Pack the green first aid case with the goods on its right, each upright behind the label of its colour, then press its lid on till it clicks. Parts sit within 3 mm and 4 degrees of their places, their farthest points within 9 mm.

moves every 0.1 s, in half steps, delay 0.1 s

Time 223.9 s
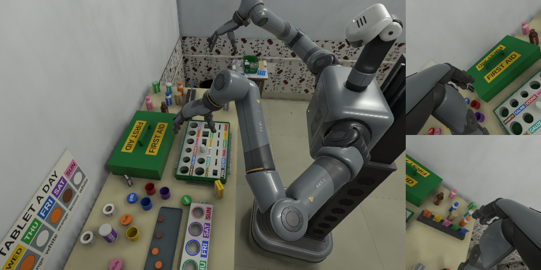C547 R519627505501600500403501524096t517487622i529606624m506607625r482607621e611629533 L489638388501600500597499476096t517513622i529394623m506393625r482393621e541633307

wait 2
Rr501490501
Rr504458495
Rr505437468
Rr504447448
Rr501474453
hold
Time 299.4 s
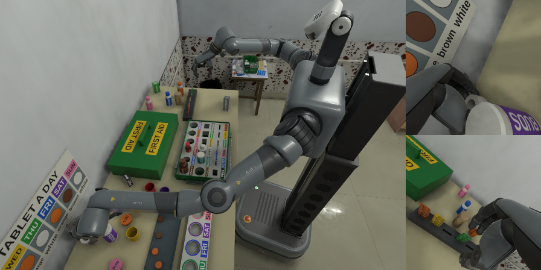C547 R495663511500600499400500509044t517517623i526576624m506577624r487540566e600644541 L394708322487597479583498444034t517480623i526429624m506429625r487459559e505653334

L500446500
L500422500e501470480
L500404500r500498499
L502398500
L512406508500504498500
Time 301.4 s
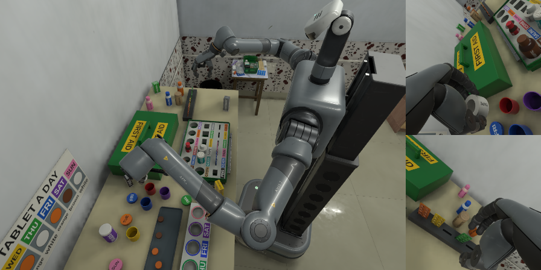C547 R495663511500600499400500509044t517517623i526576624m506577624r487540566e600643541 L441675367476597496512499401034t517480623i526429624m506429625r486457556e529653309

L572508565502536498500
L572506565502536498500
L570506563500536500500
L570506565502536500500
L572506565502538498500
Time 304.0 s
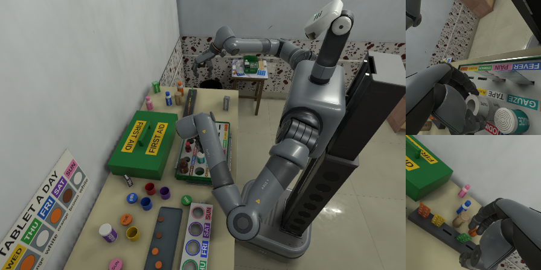C547 R495663511500600499400500509044t517517623i526576624m506577624r487540566e600643541 L494691415481596518427498431034t517480623i526429624m506429625r486457556e524664318

hold
hold
hold
L500500500t500495499i500502500m500503499
L500502500t500501500i500501500m500501500
Li500499500m500499500
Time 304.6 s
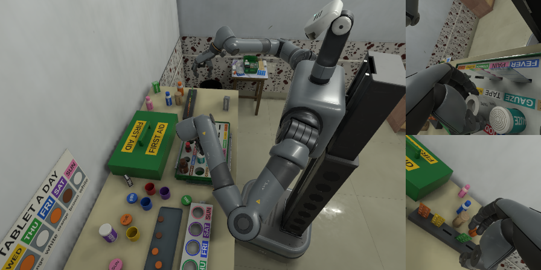C547 R495663511500600499400500509044t517517623i526576624m506577624r487540566e600643541 L494693415481596518427498431035t517480623i526429624m506428625r486457556e525665318

Lt500501500i500498500m500498500
Lt500501500i500497500m500497500
Lt500502500i500497500m500497500
Lt500507500i501492500m500492500r500502504
Lt500506500r500501505
Lt500504500i501494500r500501505
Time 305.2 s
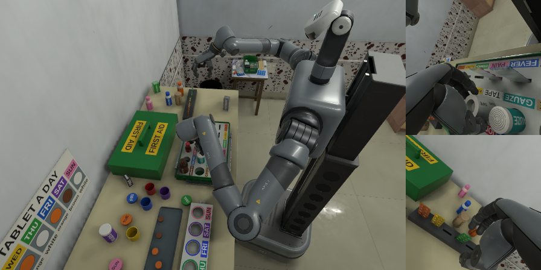C547 R495663511500600499400500509044t517517623i526576624m506577624r487540566e600643541 L494693415481596518428498431047t517486623i526423624m506422625r487458558e525665318

Lr500501506
hold
R500496500 L500496500r500501504e498490498
R500486500e498486500 L500486500e498482498
R500476500e498474500 L500476500e498474498
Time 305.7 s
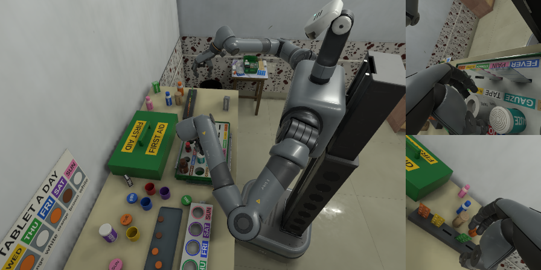C547 R495663511500600499400500509044t517517623i526576624m506577624r487540566e600643541 L494692415481596518427498431053t517488623i527419624m506419625r487459565e525664318

R500466500e500466500 L502466500r500500501e500466500
R500456500e498458500 L502458500e500458500
R502450500e498454500 L500450498e498454500
R502448500e498454500 L500448498e498456500
R500454498e498458500 L500454500e498458500
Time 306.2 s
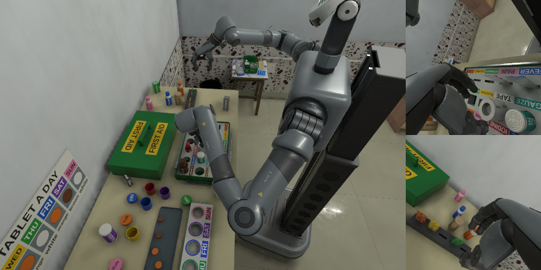C547 R495651511500600499400500509044t517517623i526576624m506577624r487540566e600633541 L494681415481596518428498431053t517488623i527419624m506419625r487459567e524654318

R500460500e498460500 L500460500e500460500
R500460500e498460500 L500460500e500460500
R500462500e498460500 L500462500e500462500
R500464500e500462500 L500464500e500464500
R500464500e500464500 L500464500e500464500
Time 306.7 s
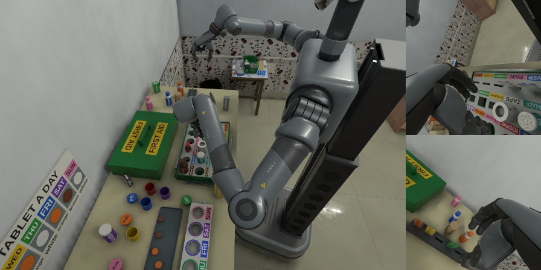C547 R495640511500600499400500509044t517517623i526576624m506577624r487540566e599622541 L494670415481596518427498431053t517488623i527419624m506419625r487459567e524643318

R500464500e500464500 L500464500e500464500
R500466500e500464500 L500464500e500464500
R500466500e500464500 L500466500e502464500
R500462500e500462500 L500462500e502462500
R500456500e498460500 L502458500e500458500
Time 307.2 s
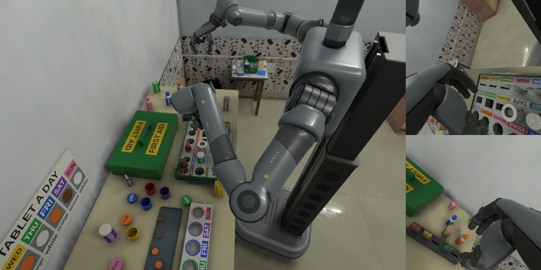C547 R495630511500600499400500509044t517517623i526576624m506577624r487540566e599612541 L494660415481596518428498431053t517488623i527419624m506419625r487459567e524633318

R502458500e498460500 L502460500e500460500
R500462500e500460500 L500462500e500460500
R500462500e500460500 L500462500e500460500
R500460500e500460500 L500460500e500460500
R500462500e500460500 L500460500e500462500
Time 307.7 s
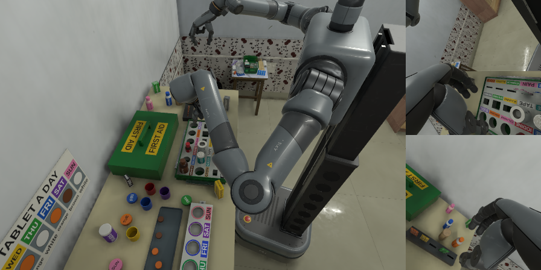C547 R495620511500600499400500509044t517517623i526576624m506577624r487540566e599601541 L494650415481596518428498431053t517488623i527419624m506419625r487459567e524622318

R500466500e500462500 L500464500e502462500
R500474500e502466500 L500474500e504464500
R502486500e502480500 L500486500e504478500
hold
R500498500
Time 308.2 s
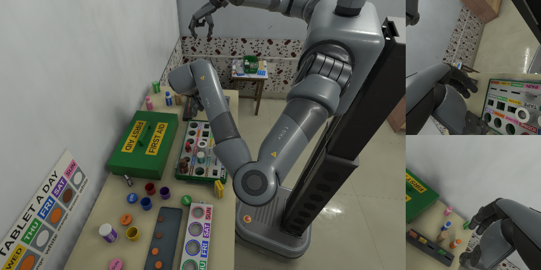C547 R495612511500600499400500509044t517517623i526576624m506577624r487540566e600592541 L494642415481596518428498431053t517488623i527419624m506419625r487459567e525613318

hold
hold
hold
L489506486500490500500t500502500i500498500m500498500
L473514469500480498500
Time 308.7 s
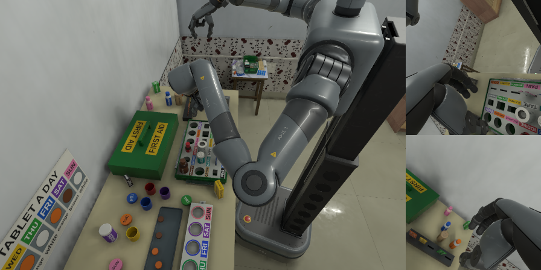C547 R495612511500600499400500509044t517517623i526576624m506577624r487540566e600592541 L494642415481596518427498431053t517488623i527419624m506419625r487459567e525613318

L462520455502470496500i500498500
L456522448502466494500
L452524444502464494500
L450524446502462496500
R500500500 L450524446500462496500
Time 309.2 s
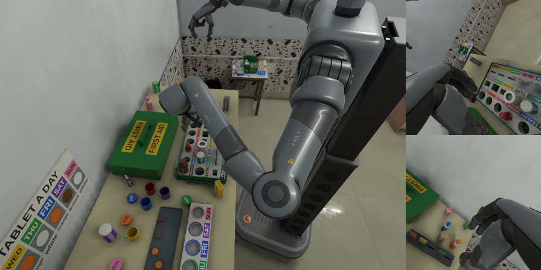C547 R495612511500600499400500509044t517517623i526576624m506577624r487540566e600592541 L482648402480597513452502412056t517490623i527417624m506417625r487459567e534612311

L452524446500464494500
L452524446502464494500
L450526444502462496500
L450526444500462496500
L452524444500462496500
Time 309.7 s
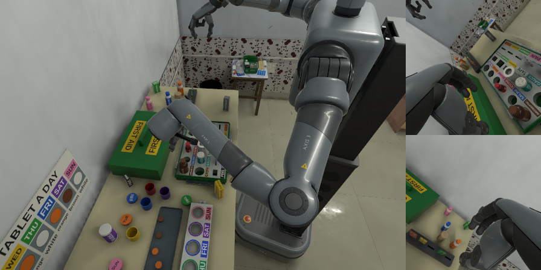C547 R495612511500600499400500509044t517517623i526576624m506577624r487540566e600592541 L468655386482598508486505401057t517490623i527417624m506417625r487459567e541613308

L452524446502462496500
L450526446502464496500
L450524446502464496500
L450524444502462494500
L450524444500462494500
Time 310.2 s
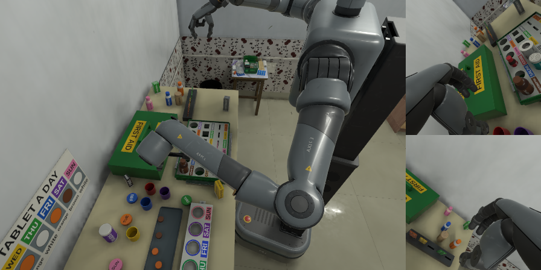C547 R495612511500600499400500509044t517517623i526576624m506577624r487540566e600592541 L455662370485599503522507403057t517490623i527417624m506417625r487459567e544615308

L450524446500464496500
L450524446500464496500
L450524444502462496500
L450524444502462496500
L450526444500464496500
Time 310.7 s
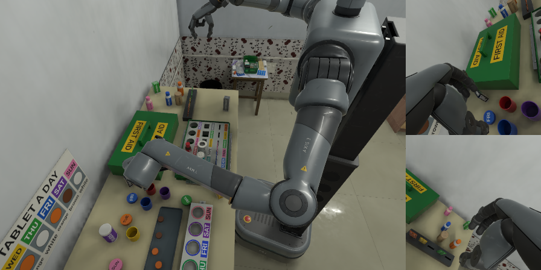C547 R495612511500600499400500509044t517517623i526576624m506577624r487540566e600592541 L441669355490599500555506417057t517490623i527417624m506417625r487459567e543617310

L450524444500464496500
L450524444502462496500
L450524444502462496500
L450524446500464496500
L450524444500462494500
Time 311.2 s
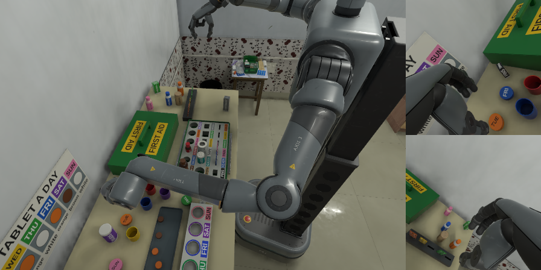C547 R495612511500600499400500509044t517517623i526576624m506577624r487540566e600592541 L428676339495600499581503441057t517490623i527417624m506417625r487459567e537619314

L450524444502462494500
L452524446500466496500
L456524452500468498500
L465524463500474498500
L479522475500484498500
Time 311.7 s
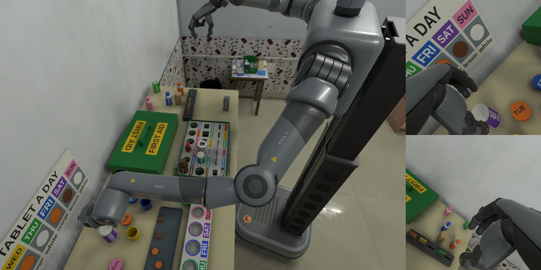C547 R495612511500600499400500509044t517517623i526576624m506577624r487540566e600592541 L415684325500600499596500470057t517490623i527417624m506417625r487459567e526620322

L490514488498492500500
hold
L500498500
L500498500500500500500
hold
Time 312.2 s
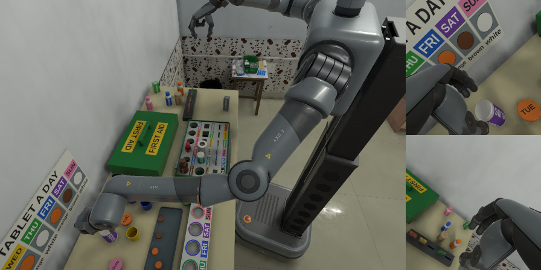C547 R495612511500600499400500509044t517517623i526576624m506577624r487540566e600592541 L414686323501600498597499476057t517490623i527417624m506417625r487459567e522620326

L500502502t500497500i500503500m500503500
L500514502t500494500i500505500m500505500
L502528504m500505500
L502534504t500495500i500505500m500506500
L500532502t500496500i500505500m500506500
L500518500t500496500i500505500m500506500
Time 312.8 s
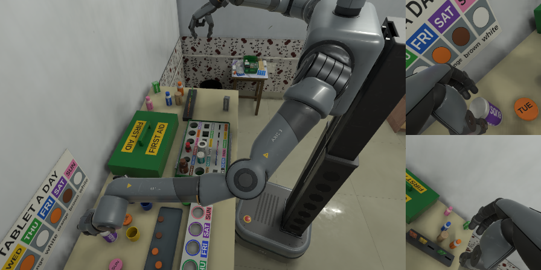C547 R495612511500600499400500509044t517517623i526576624m506577624r487540566e600592541 L414691323501600499597499476046t517484623i526422624m506422625r487459567e521621328

L500506500i500505500m500506500
Lt500496500i500504500m500506500
Lt500496500i500504500m500506500
Lt500501500i500504500m500501499
Li500504500m500500499
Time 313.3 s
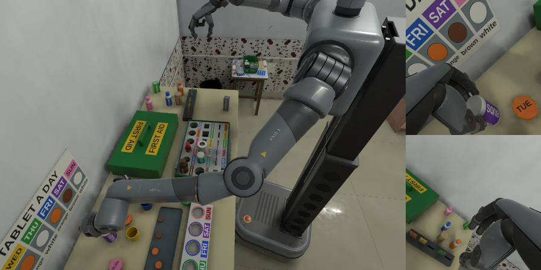C547 R495612511500600499400500509044t517517623i526576624m506577624r487540566e600592541 L414694323501600498597499476035t517481624i526428624m506430625r487459567e520621329

Lt500496500i500501500m500503499
Lt501490499i500501500m500505499r500500498
L502496500t501491499i500500499r500500497
L502480500t501492499i500502500
L500458500t500492498i500503499m500505498r500500497
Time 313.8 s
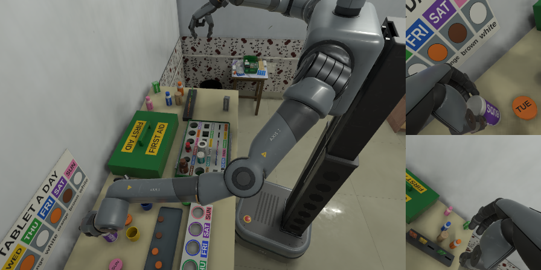C547 R495612511500600499400500509044t517517623i526576624m506577624r487540566e600592541 L414693323501600498597499476034t517480624i526429624m506431625r487459564e521621329

L498430500r500500497
L502412502
L513416524t500491499r500500497
L526428549m500506499
L539458573500502500500t501490499i500503500r500500497
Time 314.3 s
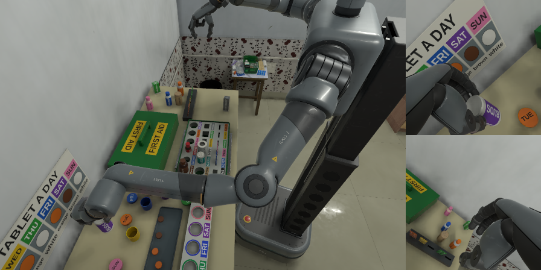C547 R495612511500600499400500509044t517517623i526576624m506577624r487540566e600592541 L415673327501600498597499476033t517480623i526430624m506431624r487459560e525618321

L545484588t501489498i500504499m500507498r500499497
L547498594
L549500596
L549500594r500499499
L547500592
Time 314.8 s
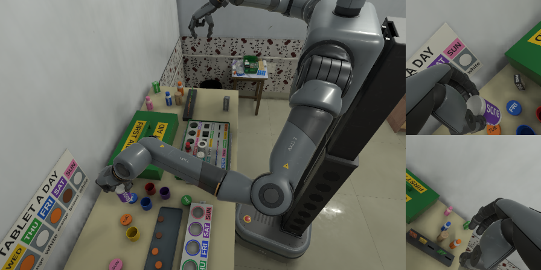C547 R495612511500600499400500509044t517517623i526576624m506577624r487540566e600592541 L427669351500600498597500475033t517480623i526430624m506431625r487458557e535623319

L547502592502502498500
L547500592
L547500592500502500500
L549502594
L547500592
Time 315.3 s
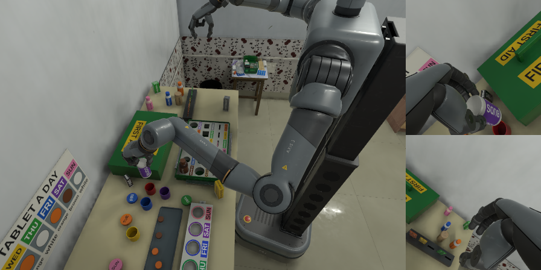C547 R495612511500600499400500509044t517517623i526576624m506577624r487540566e600592541 L440669376500600498597500474033t517480623i526430624m506431625r486458556e539630323

L547500594
L547500594500502498500
L547500592e493518534
L549500594e493518538
L547502592502502500500e492522544
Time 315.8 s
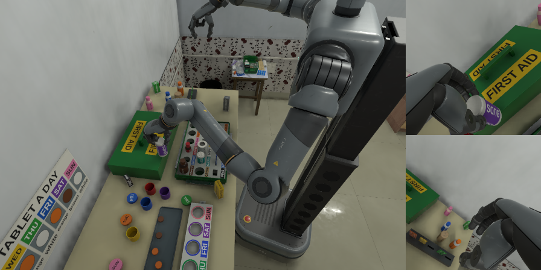C547 R495612511500600499400500509044t517517623i526576624m506577624r487540566e600592541 L453669402500600498596499473033t517480623i526430624m506431625r486458556e539637333

L547500592e492522548
L547500592
L547500592500502500500
L547500592
L547500592
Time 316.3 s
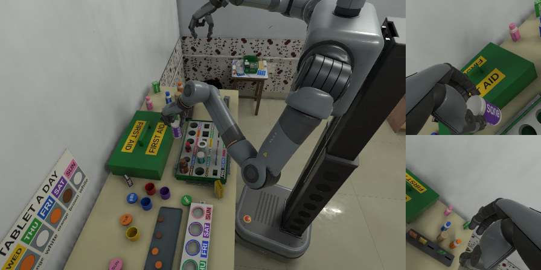C547 R495612511500600499400500509044t517517623i526576624m506577624r487540566e600592541 L467669428500600499596500472033t517480623i526430624m506431625r486458556e537642346

L547500592
L547502592
L545506586500502500500e492502560
L538514569e494500546
L526522551
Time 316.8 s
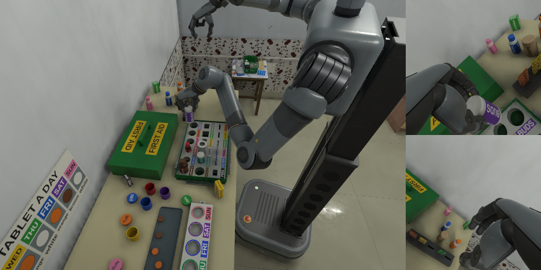C547 R495612511500600499400500509044t517517623i526576624m506577624r487540566e600592541 L479670453500600499596500471033t517480623i526430624m506431625r486458556e536645364

L515534533
L507544516
L502544504
L502538500
L502522498
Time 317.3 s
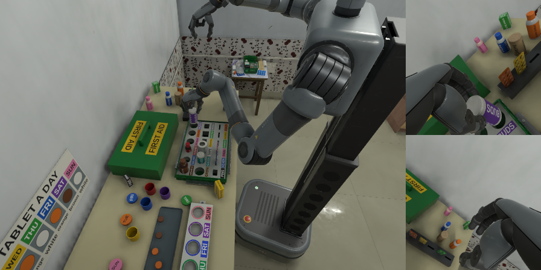C547 R495612511500600499400500509044t517517623i526576624m506577624r487540566e600592541 L482680459500600499596500471033t517480623i526430624m506431625r486458556e537646369

L500506498
hold
hold
L498506500498500500500
L498514500496500502500
L498518500496500502500
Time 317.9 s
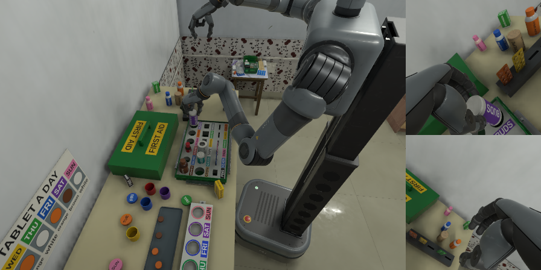C547 R495612511500600499400500509044t517517623i526576624m506577624r487540566e600592541 L482683459500600498596500471033t517480623i526430624m506431625r486458556e538646369

L500520500
L500520500
L500524498
L500526498
L500524500
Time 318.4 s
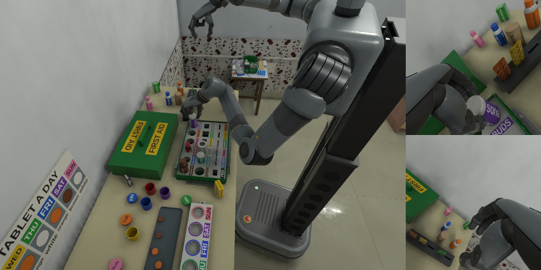C547 R495612511500600499400500509044t517517623i526576624m506577624r487540566e600592541 L482688459499600497596500471033t517480623i526430624m506431625r486458556e538646369

L500514500
hold
hold
L500500500t501492499i500502500m500506498
L500502500t500497500i500501500m500502500
Lt500501500i500499500m500499500
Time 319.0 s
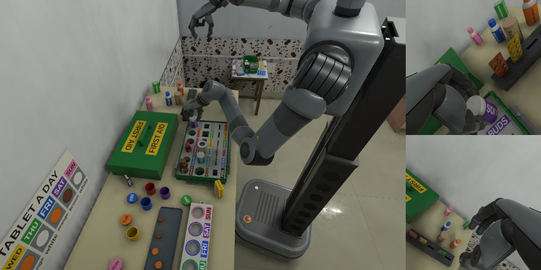C547 R495612511500600499400500509044t517517623i526576624m506577624r487540566e600592541 L482692459499600497596500471033t517480623i526430624m506431625r486458556e539646369

Lt500501500i500499500
Lt500502500i500498500m500498500
Lt500502500i500497500m500497500
Lt500505500i501494500m500492500r500501502
Lt500506500i501493500m500490500r500501505
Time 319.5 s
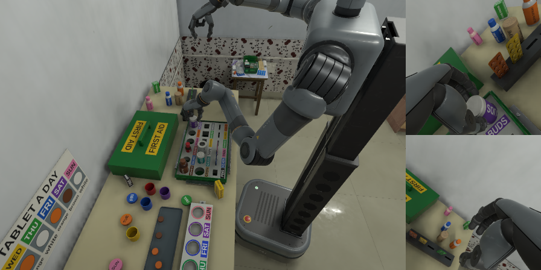C547 R495612511500600499400500509044t517517623i526576624m506577624r487540566e600592541 L482692459499600497596500471038t517483624i526428624m506429625r486458556e539646369

Lt500503500i501494500r500501505
Lt500501500r500501506
L500498500r500501505
L500482500r500501505
L498464498500498500500t500496500i500502500m500503499e490494498
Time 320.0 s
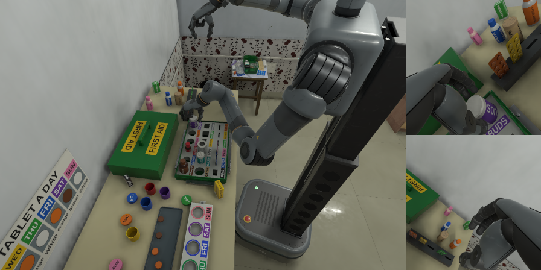C547 R495612511500600499400500509044t517517623i526576624m506577624r487540566e600592541 L482692459499600497596500471051t517487624i527420624m506419625r487459563e539646369

L483452479502492500500t500494500i500505500m500506499
L466452457506484502500
L452470436508478502500t500496500i500504500m500505500
L443490424508472502500t500496500i500504500m500504500
L437500418508470502500t500496500i500504500m500504500
